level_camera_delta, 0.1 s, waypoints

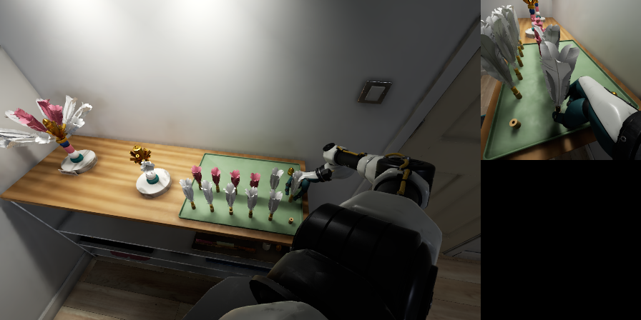R 213 705 477, -38 83 -41, -73 0 68, 11, tips 15 29 125, 15 65 126, 6 43 74, -10 41 66, -21 39 60. Base. Head -46 46. Camera 1551, 0 72 69, 100 0 0

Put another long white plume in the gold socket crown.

R501500500500499500491t500506500i500494500m500500499r500500500l500500500 B500500500 E501500
